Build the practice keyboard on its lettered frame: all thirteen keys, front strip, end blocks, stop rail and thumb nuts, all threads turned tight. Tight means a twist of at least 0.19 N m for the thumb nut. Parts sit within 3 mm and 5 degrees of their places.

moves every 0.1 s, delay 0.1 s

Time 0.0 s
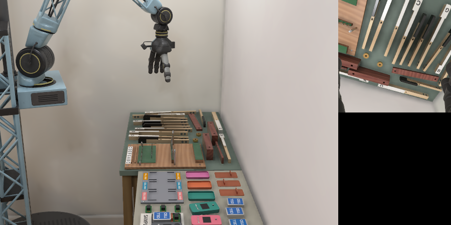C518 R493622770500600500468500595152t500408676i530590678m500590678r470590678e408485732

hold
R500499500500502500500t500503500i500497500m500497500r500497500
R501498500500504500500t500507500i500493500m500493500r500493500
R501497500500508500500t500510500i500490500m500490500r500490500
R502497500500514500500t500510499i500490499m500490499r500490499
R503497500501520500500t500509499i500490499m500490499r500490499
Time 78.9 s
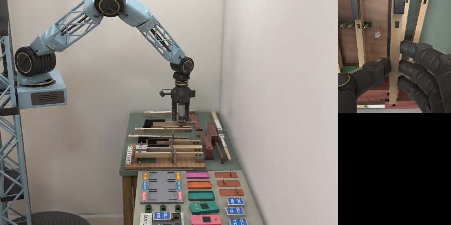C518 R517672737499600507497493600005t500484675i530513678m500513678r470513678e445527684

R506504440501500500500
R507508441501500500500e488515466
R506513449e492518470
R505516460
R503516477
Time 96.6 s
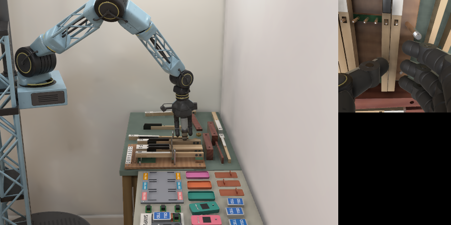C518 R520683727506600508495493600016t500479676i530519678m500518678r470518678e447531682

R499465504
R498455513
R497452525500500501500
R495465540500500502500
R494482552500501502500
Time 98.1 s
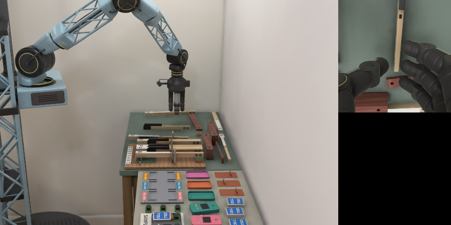C518 R512675790500600505500495600016t500479676i530518678m500518678r470518678e456526720

R499529504e512518508
R499517501
R500508500
hold
hold
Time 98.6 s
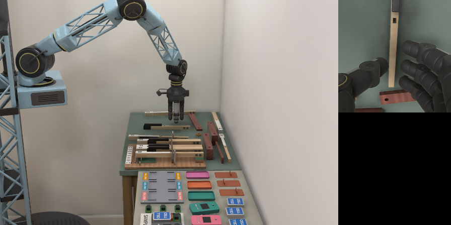C518 R512687792500600506500494600016t500479676i530518678m500519678r470518678e462535725

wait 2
R500503499
R500507499
R500513500
R500517501
R499518500
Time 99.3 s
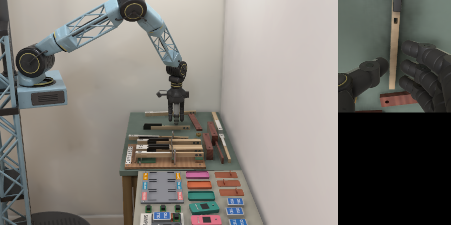C518 R512690792500600506500494600016t500479676i530518678m500519678r470518678e464538726

R499516499
R500511499
R500508500
hold
hold
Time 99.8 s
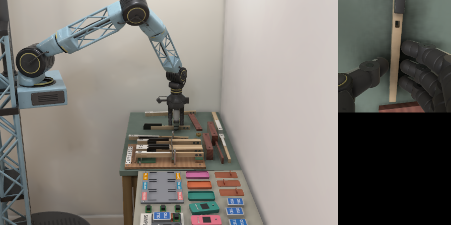C518 R512697792500600506500494600016t500479676i530518678m500519678r470518678e465541728

R500500500
Rt500504500i500496500m500497500r500497500
Rt500505500i500495500m500496500r500496500
Rt500505500i500494500m500496500r500496500
Rt500502500i500498500m500496500r500496500
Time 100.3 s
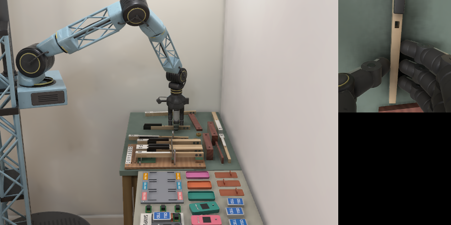C518 R512697792500600506500494600010t500482676i530515679m500516678r470516678e465541728

Rt500500499i500500499m500496500r500500501
Rt500502499i500498499m500501500r500499500
Rt500513495i500492497m500496498r500495498
Rt500524489i500487495m500490495r500488495
Rt500530484i500483493m500485494r500484493
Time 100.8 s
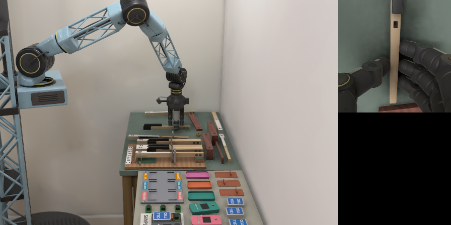C518 R512697792500600506500494600007t500483676i530513678m500514678r470515678e465541728

Rm500485494
Rt500528485
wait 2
R500494500
R500488500
R500479499
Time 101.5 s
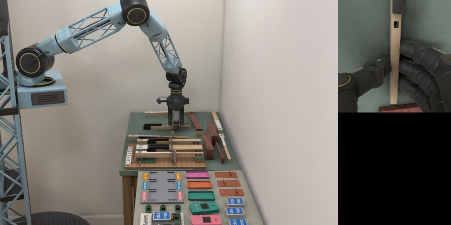C518 R512696792500600506500494600005t500485675i530513678m500514677r470514678e465541728

R500472496
R502464486e486479480
R502462473e484478470
R504466459
R505474450
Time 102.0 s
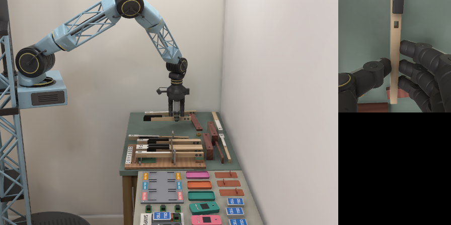C518 R512681786501600506500494600005t500485675i530513678m500514677r470514678e459531720

R506483445501500501500
R506488443
R505492442
R505494443e485499461
R506497443
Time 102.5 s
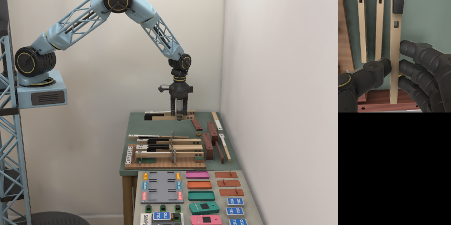C518 R515672758500600507499493600005t500485675i530513678m500514677r470514678e450524700

R506499441501500500500
R506500442
R505501442
R506503442500500501500
R506504442e488512466
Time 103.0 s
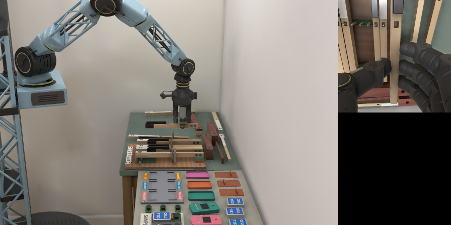C518 R518672725500600508499492600005t500485675i530513678m500514677r470514678e441527677

R506506442
R505508445500500500500
R504512454t500527486i500483493
R503514464500501500500
R502514478
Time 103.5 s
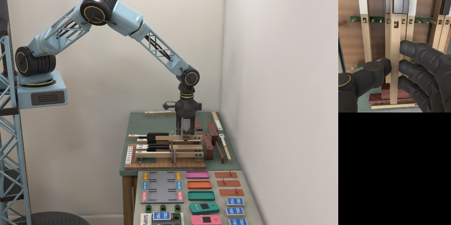C518 R520675699499600509499491600005t500485675i530513678m500514677r470514678e437533665

R501511489500500499500
R500506497
hold
hold
hold
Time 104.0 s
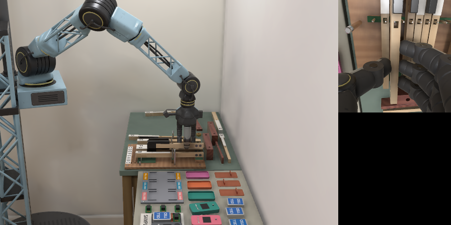C518 R521680693499600509500491600005t500485675i530513678m500514677r470514678e437537662

hold
R500502500
R500504500
R500505500
R500505500
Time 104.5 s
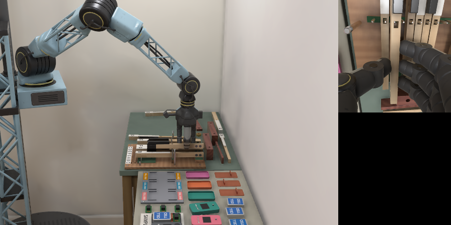C518 R521681693499600509500491600005t500485675i530513678m500514677r470514678e438537662

R500505500
R500505500
R499503500500500498500
R498501501501500496500
R498500500501500495500
